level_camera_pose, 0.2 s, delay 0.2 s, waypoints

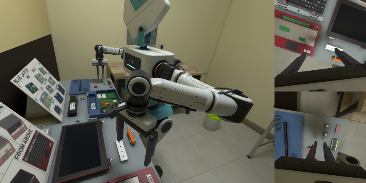R -304 449 1131, 1 100 -3, 94 0 35, 27. L 17 395 325, 0 100 0, -73 0 68, 128. Base. Camera 512, 4 45 89, 100 -9 0
R424612533501600497594500535027 L504599331500600500427500568128 B500500500

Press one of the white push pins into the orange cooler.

R426613544501600499594500535027 L504599331500600500427500569128
